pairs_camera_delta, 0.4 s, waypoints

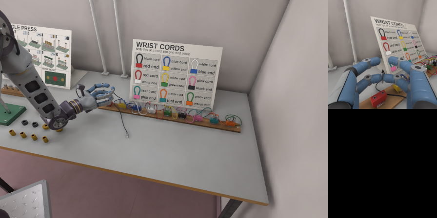R -248 -87 858, 68 -47 57, 74 46 -49, 17, tips 19 -11 141, 18 22 144, -18 9 131, -18 -9 131. Camera 622, 3 -74 -67

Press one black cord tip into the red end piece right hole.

position x=-3 y=+14 z=+8 rotation rx=+0.6 ry=-0.3 rz=+0.3 grip=+1 thumb thumb_x=+0 thumb_y=+0 thumb_z=+0 index index_x=+0 index_y=+0 index_z=+0 middle middle_x=+0 middle_y=-30 middle_z=-26 ring ring_x=+0 ring_y=+30 ring_z=-26
